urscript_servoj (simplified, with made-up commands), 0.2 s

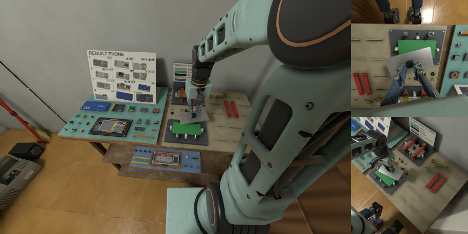R joints 1 8 8 117 -1 55 -3, 419 43 104, 1 0 -100, -18 98 0, 21. Torso joints 290. Base. Head 0 49. Camera -2 135 559, 66 0 -75, 0 -100 0
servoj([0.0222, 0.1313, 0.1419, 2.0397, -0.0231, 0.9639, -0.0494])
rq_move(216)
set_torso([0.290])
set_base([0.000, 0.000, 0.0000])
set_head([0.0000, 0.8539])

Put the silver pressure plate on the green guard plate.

servoj([-0.0478, 0.1030, 0.1567, 2.1352, -0.0156, 0.9056, 0.2858])
rq_move(255)
set_base([0.000, 0.000, -0.0001])
